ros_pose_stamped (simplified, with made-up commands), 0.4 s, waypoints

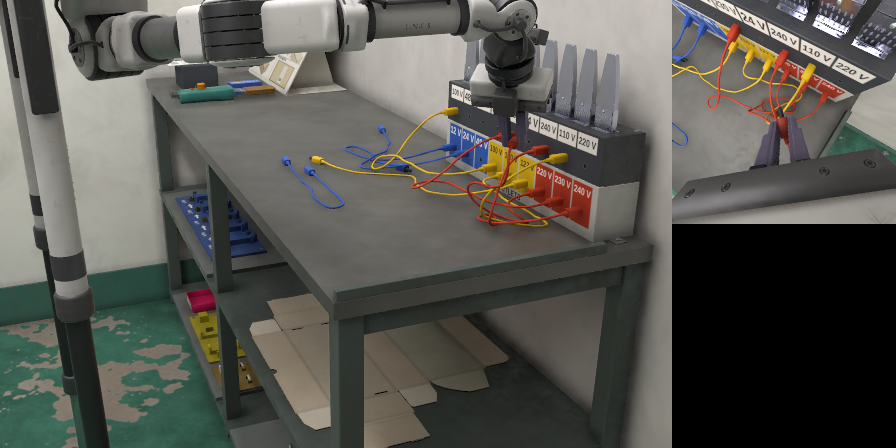R 775 -366 164, 34 27 -90, 62 -78 0, 13. Base. Camera 22 -1338 489, 39 85 -36, 91 -42 -1
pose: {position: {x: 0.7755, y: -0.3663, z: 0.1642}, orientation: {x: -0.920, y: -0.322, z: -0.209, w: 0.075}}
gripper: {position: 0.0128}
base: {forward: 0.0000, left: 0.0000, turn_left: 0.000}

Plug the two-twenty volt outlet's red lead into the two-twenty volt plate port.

pose: {position: {x: 0.8204, y: -0.4033, z: 0.1423}, orientation: {x: -0.974, y: -0.052, z: -0.222, w: 0.012}}
gripper: {position: 0.0000}
